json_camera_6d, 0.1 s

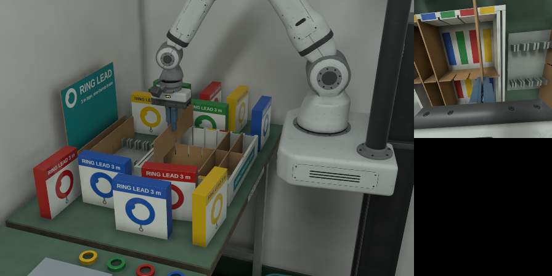R -106 -36 1534, 0 89 45, -94 -14 30, 2. Base. Camera 772, 1 -90 -43
{"arm": {"position": [-0.106, -0.036, 1.534], "rotation": [-0.331, 0.422, -0.844, -0.944, -0.144, 0.298], "gripper": 0.002}, "base": [0.000, 0.000, 0.000]}

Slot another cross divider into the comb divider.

{"arm": {"position": [-0.106, -0.031, 1.536], "rotation": [-0.331, 0.430, -0.840, -0.944, -0.147, 0.297], "gripper": 0.000}, "base": [0.000, 0.000, 0.000]}
